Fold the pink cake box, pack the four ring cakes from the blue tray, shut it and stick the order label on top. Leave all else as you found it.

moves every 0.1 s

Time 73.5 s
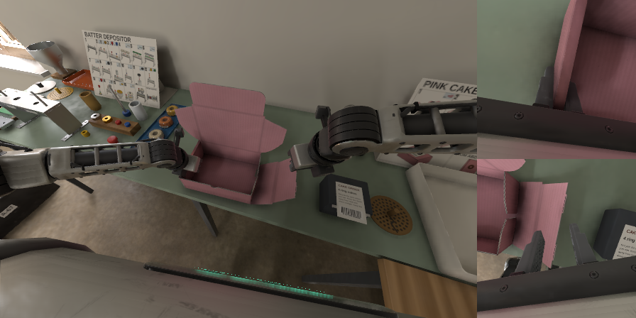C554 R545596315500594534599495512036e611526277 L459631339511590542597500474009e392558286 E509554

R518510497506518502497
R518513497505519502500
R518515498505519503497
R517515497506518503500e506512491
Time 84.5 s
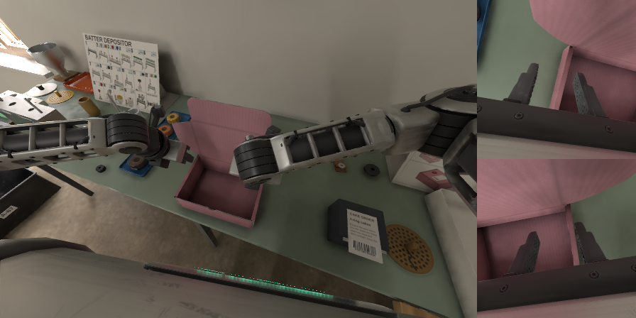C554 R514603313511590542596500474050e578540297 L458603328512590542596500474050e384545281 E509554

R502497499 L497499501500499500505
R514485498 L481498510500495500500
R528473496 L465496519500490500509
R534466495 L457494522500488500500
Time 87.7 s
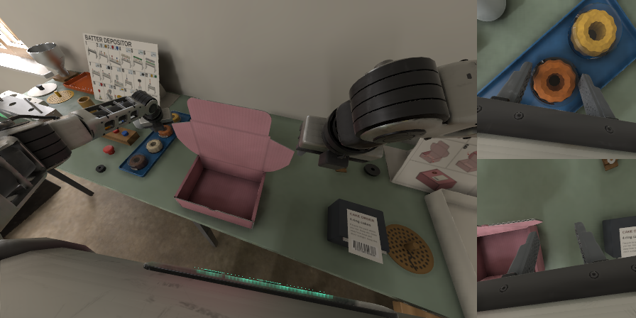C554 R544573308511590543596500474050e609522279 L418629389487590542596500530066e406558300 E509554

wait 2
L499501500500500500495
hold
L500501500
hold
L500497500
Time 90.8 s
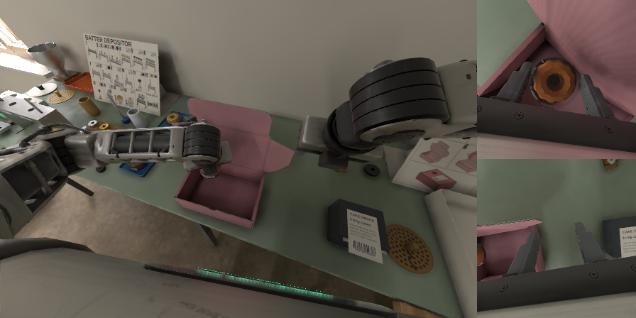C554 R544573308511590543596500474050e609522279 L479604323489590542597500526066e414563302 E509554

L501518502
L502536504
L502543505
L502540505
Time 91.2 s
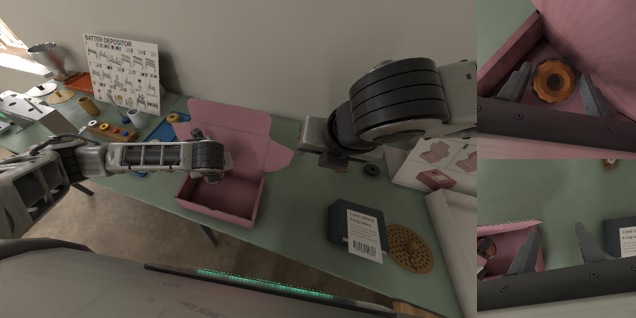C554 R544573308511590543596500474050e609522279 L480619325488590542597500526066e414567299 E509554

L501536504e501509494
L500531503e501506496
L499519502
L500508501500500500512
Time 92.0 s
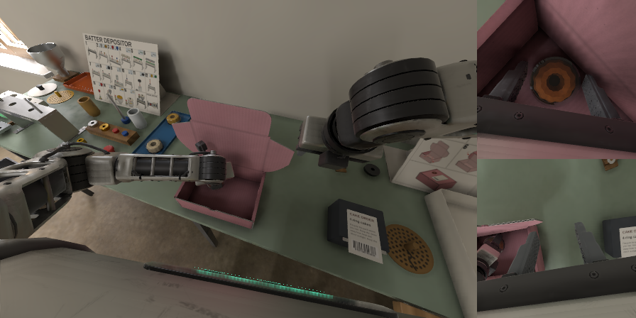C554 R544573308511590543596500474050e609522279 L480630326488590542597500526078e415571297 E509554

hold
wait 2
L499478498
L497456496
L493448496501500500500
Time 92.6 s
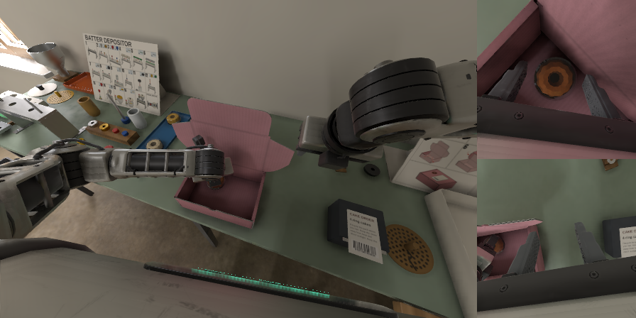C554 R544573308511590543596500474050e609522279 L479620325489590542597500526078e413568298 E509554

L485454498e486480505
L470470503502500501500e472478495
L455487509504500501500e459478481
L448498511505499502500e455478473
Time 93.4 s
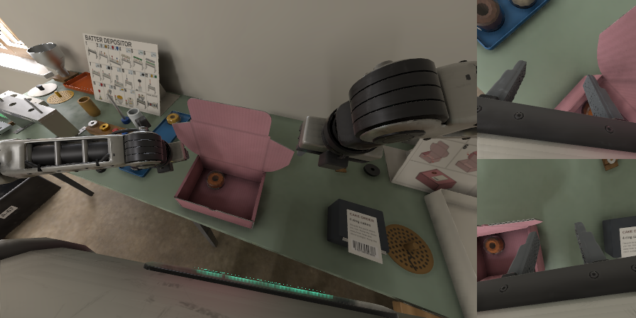C554 R544574308511590543596500474050e609522279 L445608331486584552596500527081e385549281 E509554

L447502511505500502500
L448502511505499502500
L448502512505499501500
L448502514505499501500
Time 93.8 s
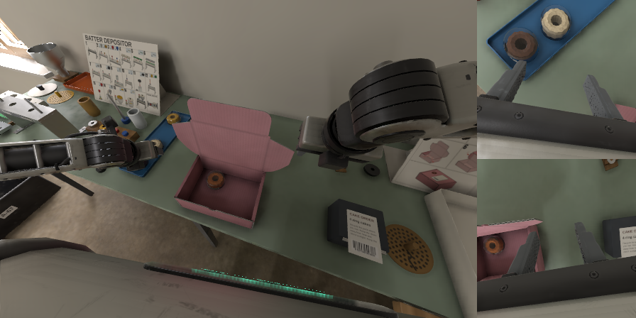C554 R544574308511590543596500474050e609522279 L422609336483580558596500528081e376538267 E509554

L452502519505500502500
L469502531505500502500
L487502543505499502500
L506502549504499501500
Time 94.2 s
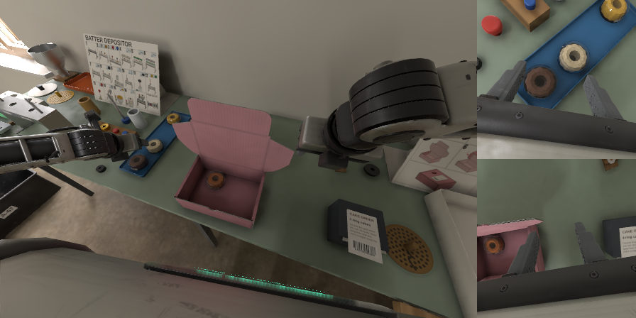C554 R544573308511590543596500474050e609522279 L408610349481575563596500528081e376536266 E509554

L518501549504499501500e517524535
L525501547503499501500
L527500548503500501500
L526501547503500501500
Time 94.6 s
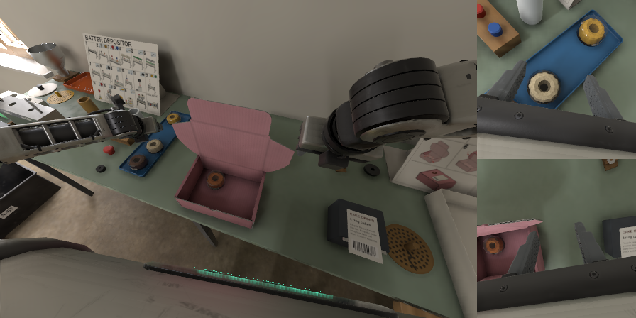C554 R544573308511590543596500474050e609522279 L417611370480572567596500529081e384547281 E509554

L526501547503500501500
L526500547503500501500
L525500544503500501500
L516500528
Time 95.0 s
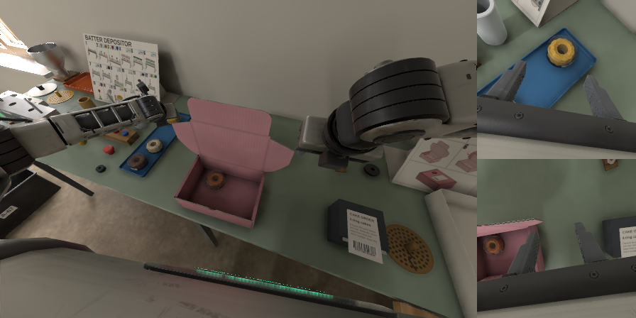C554 R544573308511590543596500474050e609522279 L427611390479569570596500529081e398554295 E509554

Le508499508
hold
hold
L495510514
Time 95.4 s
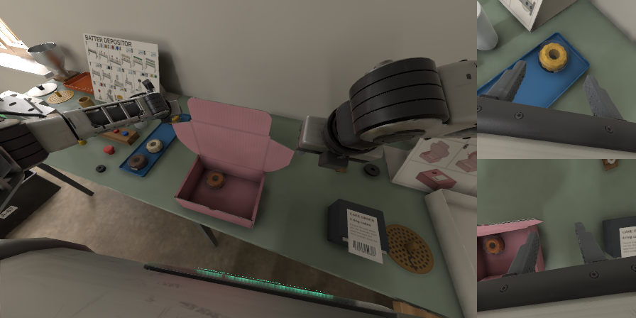C554 R544573308511590543596500474050e609522279 L429611392479568570596500529081e400554297 E509554

L490520529
L488526534
L489526531
L492527523
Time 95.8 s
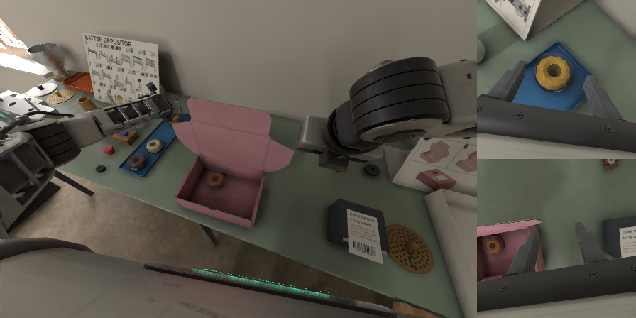C554 R544573308511590543596500474050e609522279 L424621405478568570596500529081e412558303 E509554

L496527515
L498519507
hold
L500501500
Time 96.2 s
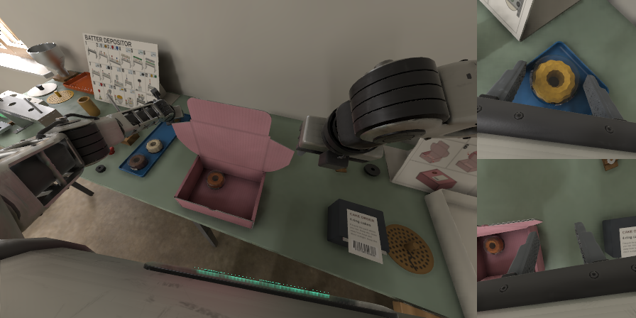C554 R544573308511590543596500474050e609522279 L422628409479568570596500529081e421561306 E509554

hold
L500501500500499500482
hold
L500501500
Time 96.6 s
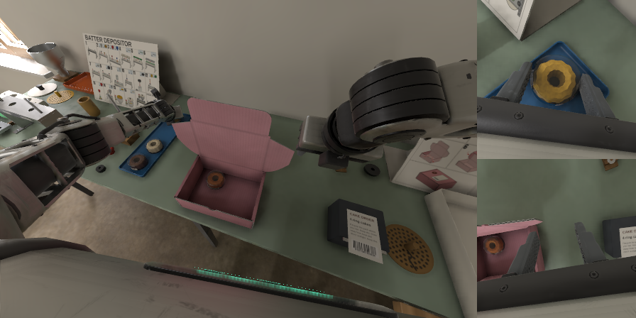C554 R544573308511590543596500474050e609522279 L422629409478568570595500530067e421562306 E509554

L500501500500500500494
hold
hold
L500480500
L500461497
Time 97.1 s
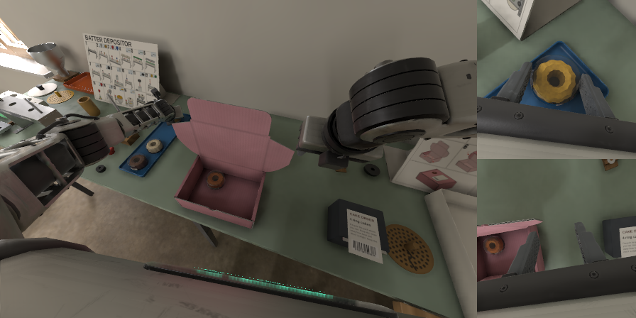C554 R544573308511590542596500474050e609522279 L423626409478568570595500530066e419561306 E509554

L501458484499502499500e459478489
L503470468498503499500
L503482456497504500500
L503491450496505500500
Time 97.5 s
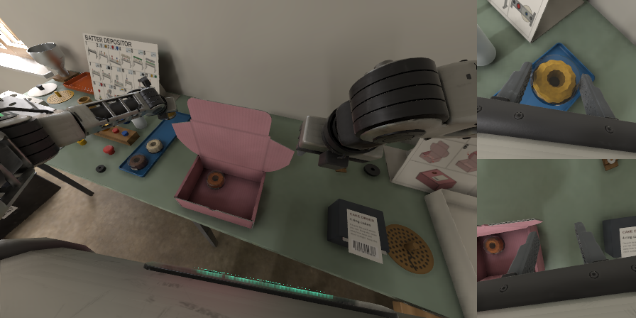C554 R544573308511590543596500474050e609522279 L424613397481570569597500526066e401553298 E509554

L503495447496505500500
L504496446496504500500
L505496446496504499500
L504496446496505499500e476484473
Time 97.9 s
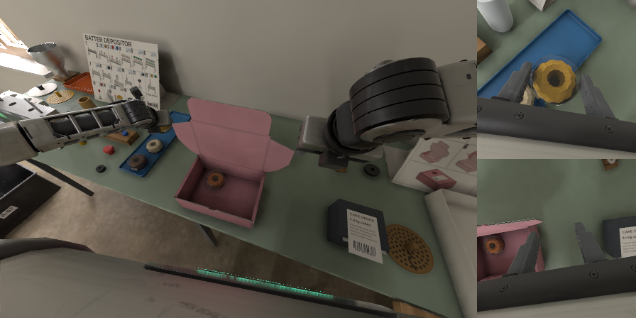C554 R544573308511590542596500474050e609522279 L425611374486574566598501519066e388549286 E509554

L504496446496505500500e478481474
L504496446495505500500
L506496446495505499500
L508496447496505499500
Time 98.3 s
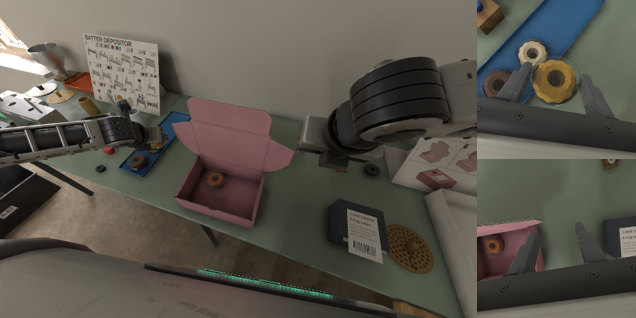C554 R544573308511590542596500474050e609522279 L427609351491578562599502512066e379541274 E509554

L517496451496505500500
L528495456495505500500
L539495466495505500500
L547496476495505499500
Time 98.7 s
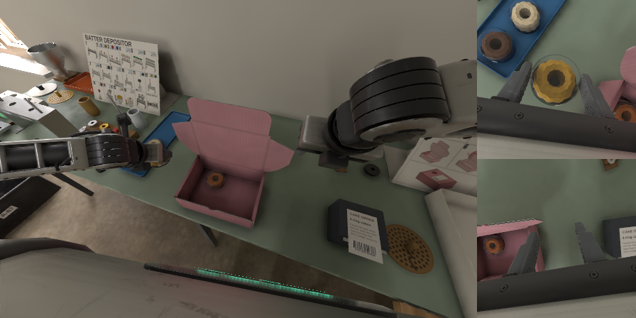C554 R544573308511590543596500474050e609522279 L438606333496581558600502504066e378540272 E509554

L552496483496505499500
L553496487496505500500e528525538
L553496488496505500500
L553495488496505500500
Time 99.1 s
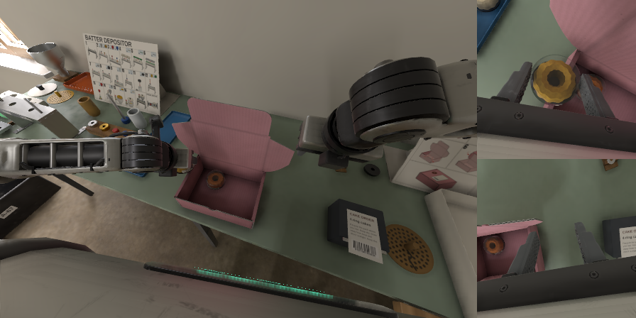C554 R544573308511590543596500474050e609522279 L460605326500585553600502497066e389551286 E509554

L553495488496505499500
L553495488496504499500
L553496488497504499500e550517530
L553496488497505500500
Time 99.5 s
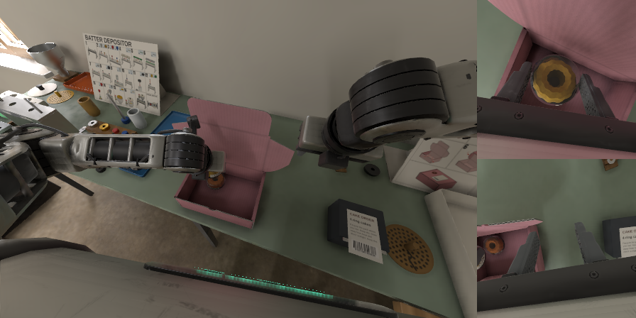C554 R544573308511590542596500474050e609522279 L483603321504588548600501490066e409561300 E509554

L552496488496505500500
L549495488496505499500
L530497492
L511499497
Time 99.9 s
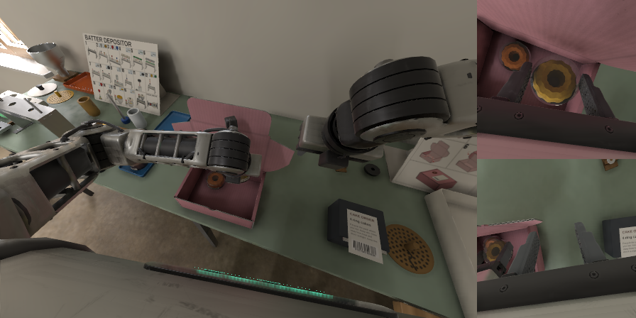C554 R544573308511590543596500474050e609522279 L502601316507590543599500484066e428565307 E509554

hold
hold
L500521503
L501541505e495510492
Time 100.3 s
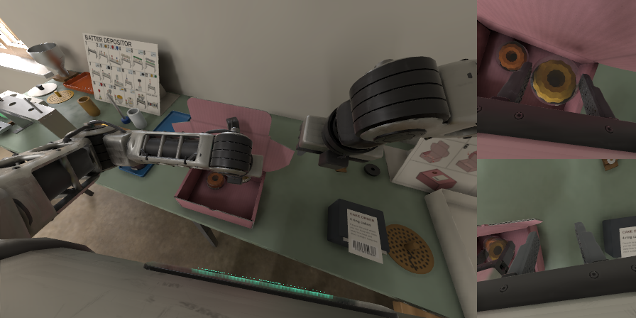C554 R544573308511590543596500474050e609522279 L502604317507590543599500484066e428566306 E509554

R500500500 L501547505
L501542504500501500500
L500536503
L500529502
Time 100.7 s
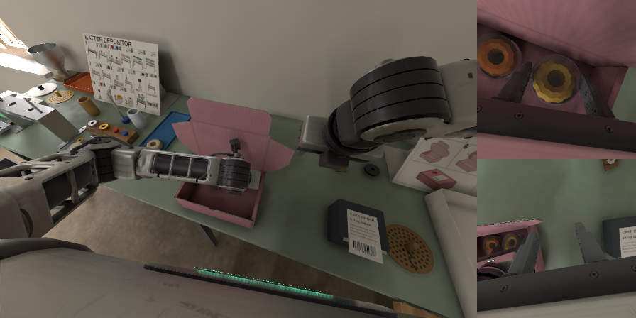C554 R544573308511590543596500474050e609522279 L503623318507590543599500483066e427571302 E509554

L500519498
L500510494
L499508492
L498508493
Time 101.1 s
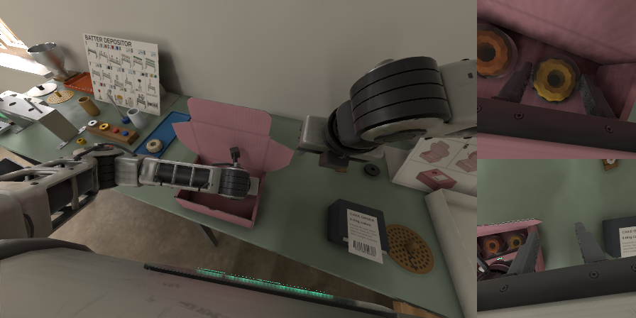C554 R544573308511590543596500474050e609522279 L503628317508589544599500483067e427574300 E509554

L499504501
L500501509499499501511
L501499509
Le501495504
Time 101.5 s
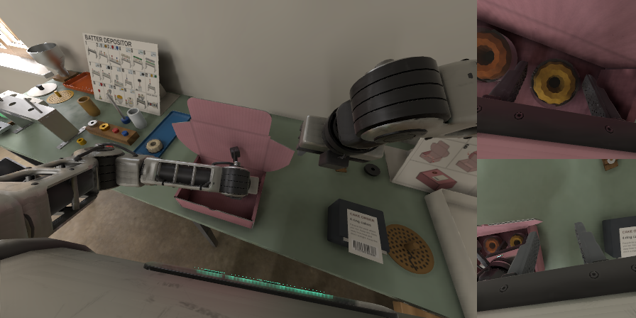C554 R544573308511590542596500474050e609522279 L503629319507590543599500484078e427574300 E509554

hold
hold
hold
L499478498
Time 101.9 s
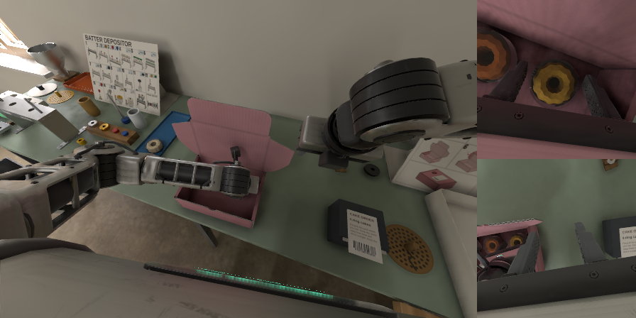C554 R544573308511590543596500474050e609522279 L503629319507590543599500484078e428573301 E509554

L498456496500500500503
L493447496500499500500
L484453498499497500500e489481509
L469469504497494500500
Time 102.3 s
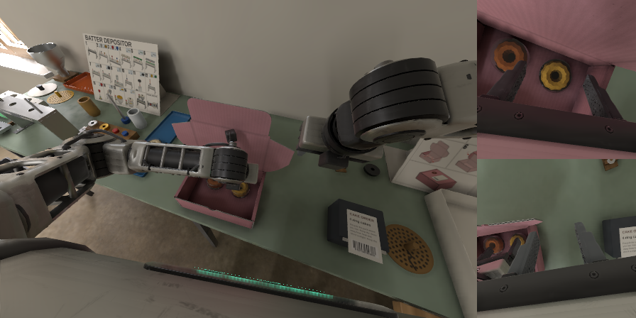C554 R544573308511590543596500474050e609522279 L500610317507590543599500485081e425567304 E509554

L455486509496491499500
L447497512496489499500
L446500512496489500500
L447500512496489500500e455480478
